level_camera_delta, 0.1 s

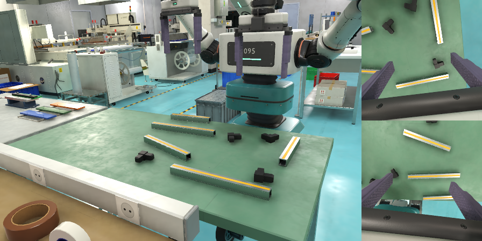R -1 76 1020, 0 100 0, -78 0 63, 128. L 233 142 847, 0 100 0, 80 0 -61, 128. Base. Camera 425, -2 31 95, 100 5 0

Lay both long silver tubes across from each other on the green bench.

R497533512500518500460 L483525483500479500460 B500500500
